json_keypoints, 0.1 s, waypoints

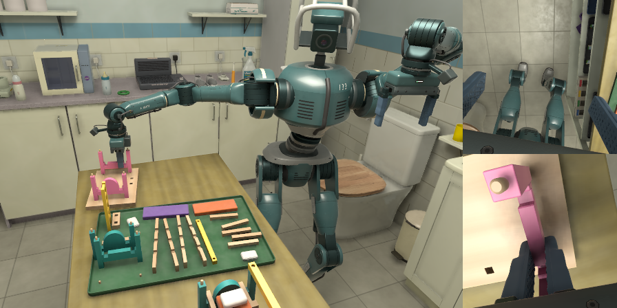R 37 -742 62, 0 0 -100, -100 -9 0, 12. L 477 62 406, 0 0 -100, 0 -100 0, 110. Base. Camera 1202 -458 691, -88 11 -45, 11 99 4
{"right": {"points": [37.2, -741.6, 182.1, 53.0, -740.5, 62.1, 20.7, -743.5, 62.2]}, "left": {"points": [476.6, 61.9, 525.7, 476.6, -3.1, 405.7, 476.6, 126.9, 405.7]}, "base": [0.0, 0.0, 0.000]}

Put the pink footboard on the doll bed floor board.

{"right": {"points": [36.7, -742.4, 170.9, 46.8, -741.1, 51.0, 26.9, -743.0, 50.9]}, "left": {"points": [477.0, 62.0, 525.9, 477.0, -3.0, 405.9, 476.9, 127.0, 405.9]}, "base": [0.4, 0.2, 0.000]}
